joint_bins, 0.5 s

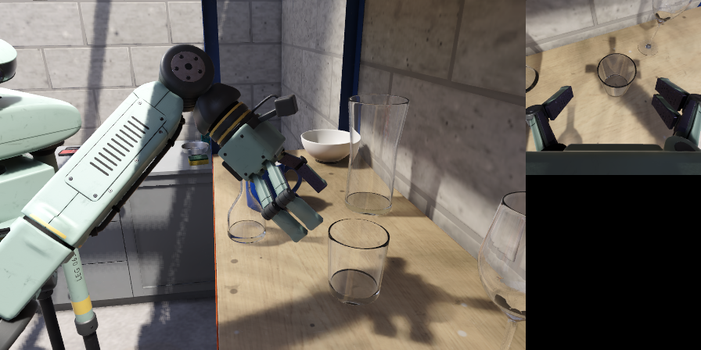R joints 29 109 -48 99 -102 98 48, 743 212 120, 68 28 -68, 38 -92 0, 120. Torso joints 605. Camera 969 -200 352, -57 74 -37, 79 61 -1

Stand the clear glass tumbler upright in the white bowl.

129 126 127 129 126 126 128 255 128
